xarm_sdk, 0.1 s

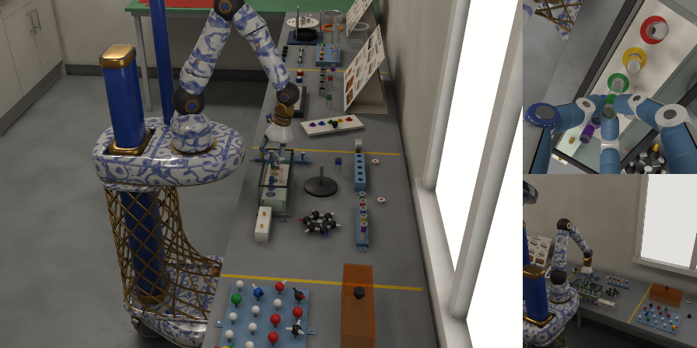R 342 -36 143, -18 -3 -98, 98 0 -18, 10, tips 0 -14 146, 11 6 146, -11 7 147. Base. Camera 520 -1665 1173, -11 83 -55, 99 12 -1
arm.set_servo_cartesian([342.3, -35.9, 142.9, -169.5, 1.8, 90.5])
arm.set_gripper_position(62)
arm.move_thumb(0.0, -13.8, 146.3)
arm.move_index(11.3, 5.9, 146.5)
arm.move_middle(-11.1, 6.6, 147.0)
base.move(0.0, 0.0, 0.0)

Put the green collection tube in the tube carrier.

arm.set_servo_cartesian([342.3, -35.8, 138.7, -169.5, 1.8, 90.5])
arm.set_gripper_position(0)
arm.move_thumb(0.0, -3.7, 141.5)
arm.move_index(-2.0, -1.5, 139.1)
arm.move_middle(2.8, -2.0, 138.7)
base.move(0.1, 0.1, 0.0)
